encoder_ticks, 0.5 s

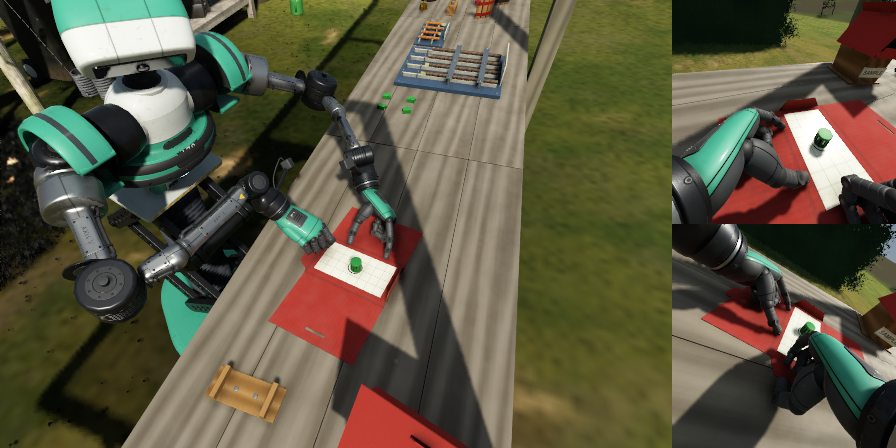R joints 79 32 -85 120 29 -82 90, 478 22 820, 7 17 -98, 100 2 8, 12, tips 17 28 106, 18 66 107, 6 43 74, -9 40 66, -21 39 59. L joints 64 51 -65 101 61 -34 63, 596 72 829, 2 -69 -73, -100 0 -2, 54, tips 25 -1 125, 21 -96 126, 6 -44 67, -9 -41 59, -21 -40 54. Torso joints 179. Base. Camera 840 -454 1537, -36 57 -74, 86 51 -3
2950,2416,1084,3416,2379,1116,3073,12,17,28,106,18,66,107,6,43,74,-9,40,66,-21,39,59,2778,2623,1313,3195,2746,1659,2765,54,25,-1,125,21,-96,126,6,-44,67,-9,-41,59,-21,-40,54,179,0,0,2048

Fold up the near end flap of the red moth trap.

2944,2419,1084,3410,2376,1121,3074,12,18,28,106,18,66,107,6,43,74,-9,40,66,-21,40,59,2768,2615,1306,3190,2715,1654,2785,39,16,-7,125,16,-87,126,6,-44,67,-10,-41,59,-21,-40,54,178,0,0,2048
